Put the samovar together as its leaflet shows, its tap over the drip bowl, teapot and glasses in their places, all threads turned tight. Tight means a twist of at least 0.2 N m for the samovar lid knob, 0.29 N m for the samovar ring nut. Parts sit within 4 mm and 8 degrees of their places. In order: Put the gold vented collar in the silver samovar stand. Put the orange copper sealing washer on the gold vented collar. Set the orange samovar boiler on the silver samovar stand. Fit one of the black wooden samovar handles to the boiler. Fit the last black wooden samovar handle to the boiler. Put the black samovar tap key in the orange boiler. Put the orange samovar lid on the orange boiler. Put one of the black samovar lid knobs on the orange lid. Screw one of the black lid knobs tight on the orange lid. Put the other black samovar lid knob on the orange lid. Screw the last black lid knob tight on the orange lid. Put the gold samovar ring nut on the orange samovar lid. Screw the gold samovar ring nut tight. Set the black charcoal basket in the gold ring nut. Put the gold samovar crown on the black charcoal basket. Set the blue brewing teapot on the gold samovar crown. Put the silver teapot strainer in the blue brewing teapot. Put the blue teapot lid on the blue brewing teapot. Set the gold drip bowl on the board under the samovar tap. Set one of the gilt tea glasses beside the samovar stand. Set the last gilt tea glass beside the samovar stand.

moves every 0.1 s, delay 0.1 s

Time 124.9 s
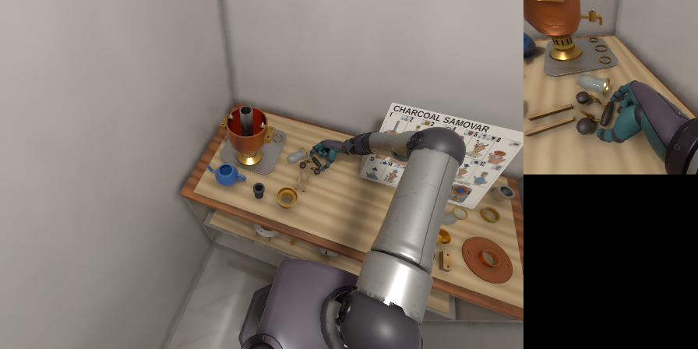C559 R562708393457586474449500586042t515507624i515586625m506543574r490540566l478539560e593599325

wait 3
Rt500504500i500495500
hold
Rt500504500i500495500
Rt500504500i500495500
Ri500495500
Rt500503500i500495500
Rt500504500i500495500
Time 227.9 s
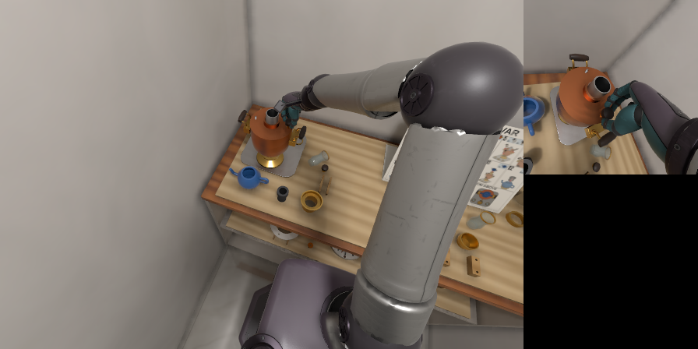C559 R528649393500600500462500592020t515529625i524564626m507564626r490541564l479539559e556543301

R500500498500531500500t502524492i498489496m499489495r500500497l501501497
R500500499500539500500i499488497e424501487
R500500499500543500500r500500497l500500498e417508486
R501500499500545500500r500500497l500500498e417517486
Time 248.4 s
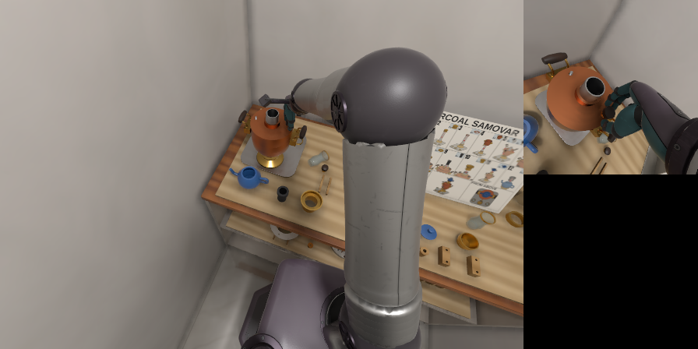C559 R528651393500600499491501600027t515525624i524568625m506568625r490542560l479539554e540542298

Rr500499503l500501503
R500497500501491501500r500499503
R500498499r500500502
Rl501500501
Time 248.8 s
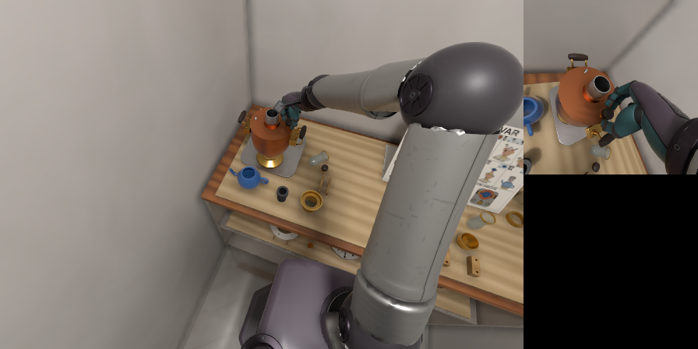C559 R528650393500600501461500592028t515525624i524568625m507569625r490540564l478540558e556543301

R501499499500500501500r500501501l501499502
Rl500499501
Rl500499501
Rt500504500i499495500m500495500
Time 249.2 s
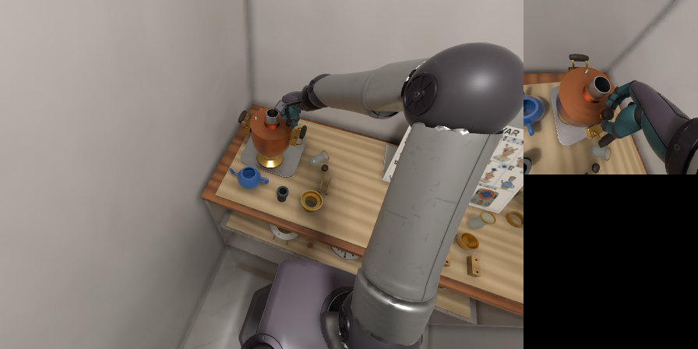C559 R528649393500600500461500592028t515525624i524568625m507569625r490540566l479539559e557543301

hold
R501499498500501500500t500504500i500495500m500495500
Rt500499500i500495500m500495500
Rt500504499i500498499m500498499
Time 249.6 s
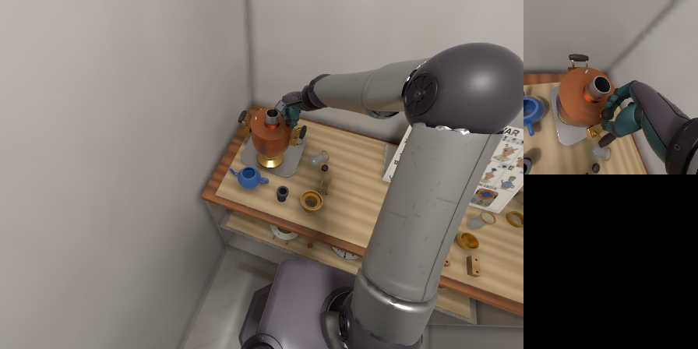C559 R528649393500600500461500592023t515527624i524564626m507565626r490540566l479539560e557543301

R501499499500501500500t501513497i499495498m499494497r500500498l500501498
R501500498500504500500t502521494i498492497m499492496r500500497l501500497
R501500498500516500500t502522493i498490497m499490496l501501497
R501500498500529500500r500500497l501501497e446496491
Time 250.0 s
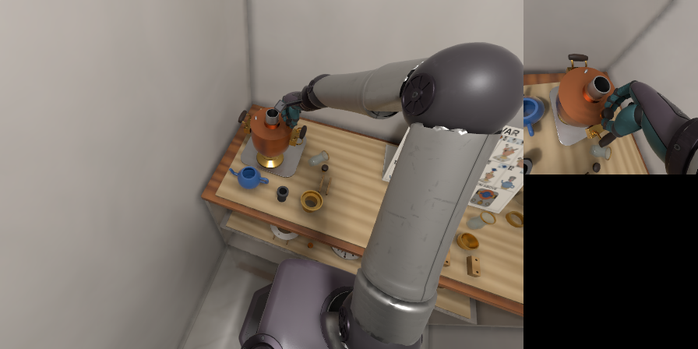C559 R528650393500600500462500593020t515528624i524563625m506564625r490540564l479539558e556543301

R500500499500538500500i499489497m500490496r500500497e426499487
R500500499500542500500l500500498e419506486
R501499499500544499500r500500497l500500498e417514486
R501500499500549499500
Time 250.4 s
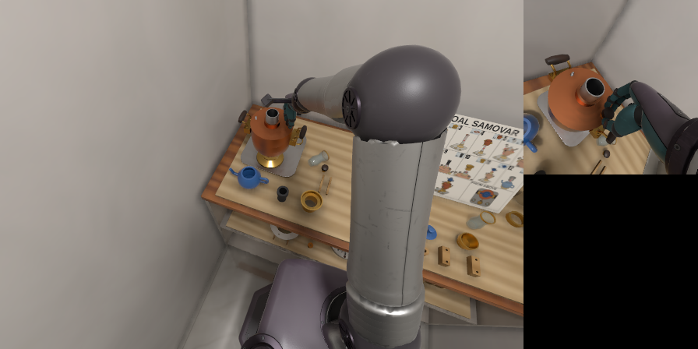C559 R528650393499600499499501600019t515529624i524563625m506564625r490540561l479540555e536542297

R501499499500554499500r500501497l500501498
R500499498501559499500
R500499498501561498500e436550503
R500499498500561498500r499501498l500501498
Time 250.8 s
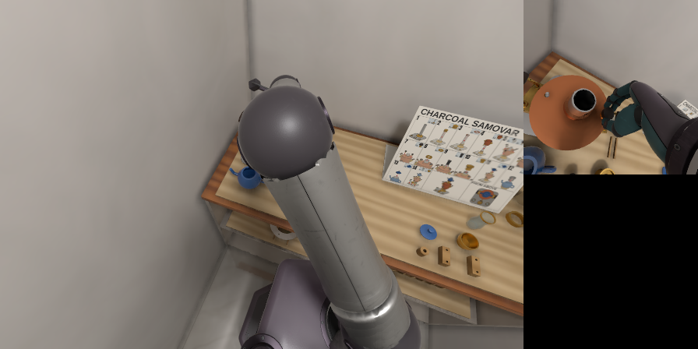C559 R528650393498600499555501583019t515529624i524563625m507564625r491541558l479541553e510552293

R501499498500560499500
R501499498500547499500
R501499498500528499500r500502499
hold
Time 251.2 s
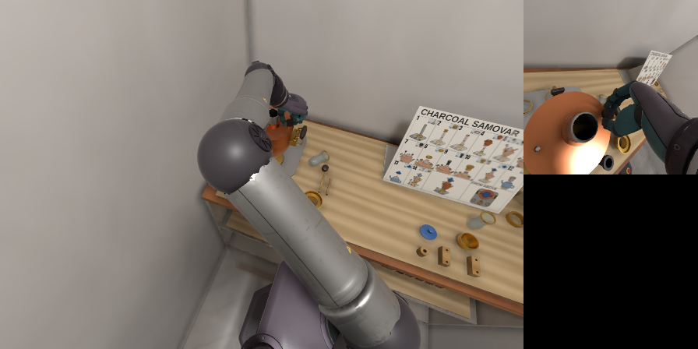C559 R528650393499600501595500531019t515529624i524563625m507564625r490542556l478542551e497567298

hold
hold
Rt503519494i498491497m499491496
R501499498500496500500t501508498i499496499m500496499
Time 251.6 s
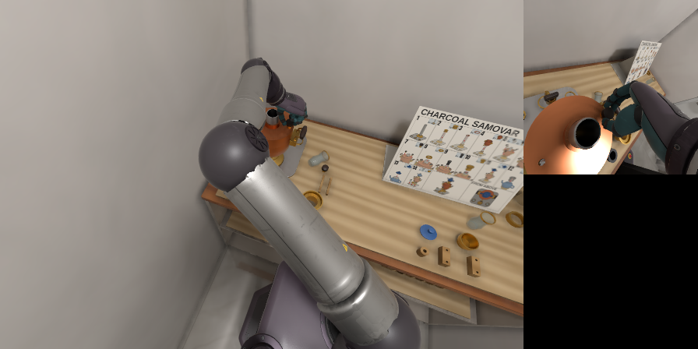C559 R528650393500600501598500521019t515529624i524563625m507564625r490543555l478542551e497570300

R501499498500480500500t500499500i500501500m500501500
R501499499500462500500t500497500i500503500m500503500
R501499499500448500500t499496500i500504500m500505500
R501499498500442500500
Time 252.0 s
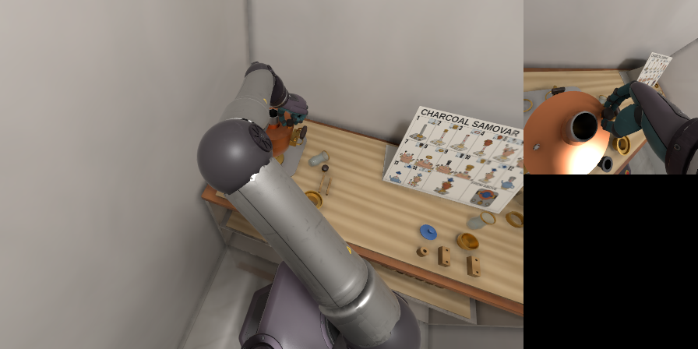C559 R528650393500600500589500546024t515526624i524565625m506565625r490543555l478542551e498566297

R500500498500440500500
R500500498500440500500t500500499i500502500r500498502l500499502
R500499498501444501500t500501500r500499504l500499503
R500497499501449501500r500498507l501498506e584470511
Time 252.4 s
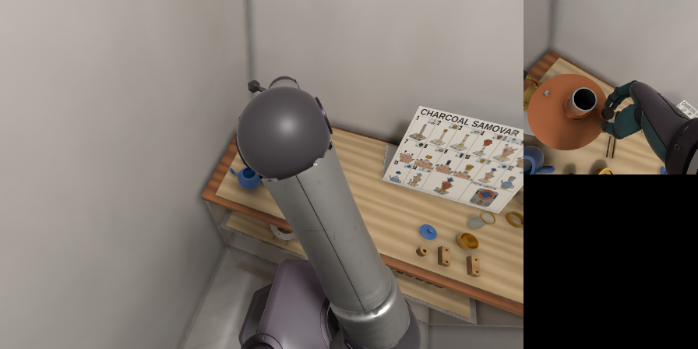C559 R528651393500600499540501592029t515524624i524568625m506569625r490542556l478541552e512550294

R500496499501452501500l500499504e585481512
R499497499501454500500r500499503e585491514
R500497500502456501500r500500502l500500502e585499514
R501495500502464501500r500500502
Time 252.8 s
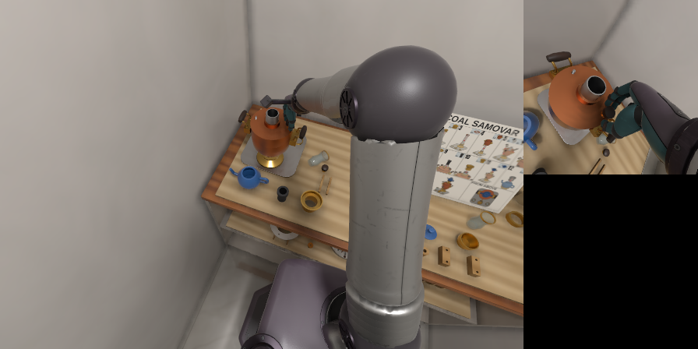C559 R528651393501600498486502599028t515525624i524568625m506569625r490541562l478540556e539542298

R501495500502477502500i499500500
Rr500500502l500500501
Rl500500501
R500499499
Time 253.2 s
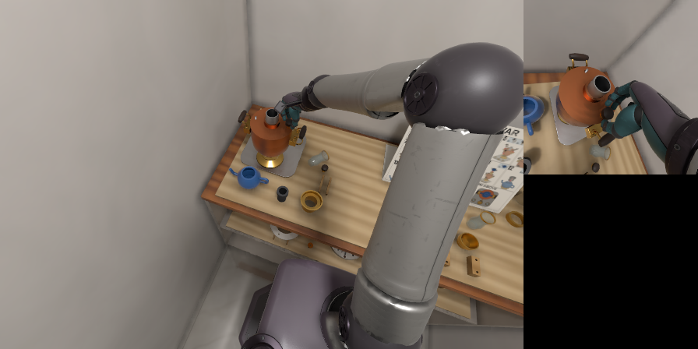C559 R528650393500600501461500592028t515525624i523569625m506569625r490541565l478540558e557543301

Rr500499501
Rt500505500i500495500m500495500l501499501
hold
R501499499500501500500i500495500m500495500
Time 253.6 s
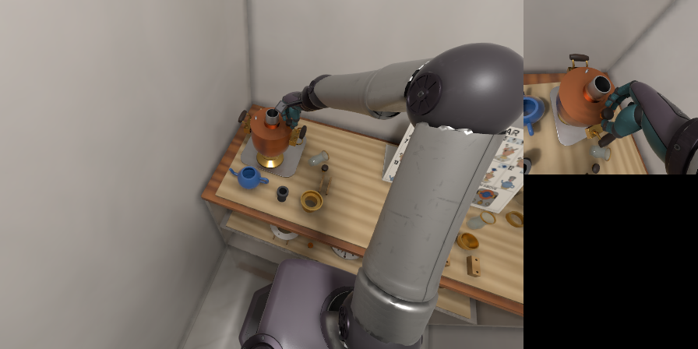C559 R528650393500600501460499592025t515527624i523566625m506567625r490540566l479539559e558543301

Rt500499500m500495500
Rt501505499m500498499
R500499499500501500500t501514496i499494498m500495497r500501498l500501498
R501499498500503500500t502521494i499492497m499493496r500500497l501500497
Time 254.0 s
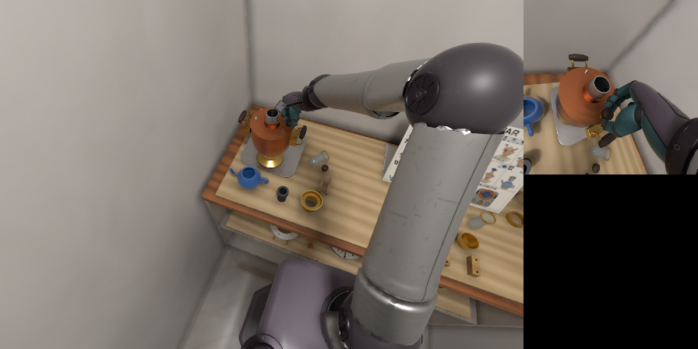C559 R528650393500600500461500592022t515527625i524564626m506564625r490540566l479539560e558543301

R500500498500515500500t501516496i499493498m499494498
R500500498500528500500t502515496i499493498r500500497l501500497e445495491
R500500498500538500500t502516496i499492498m500493498r500500497
R500500499500542500500t503518494i499491497m500492497l500500498e417505486
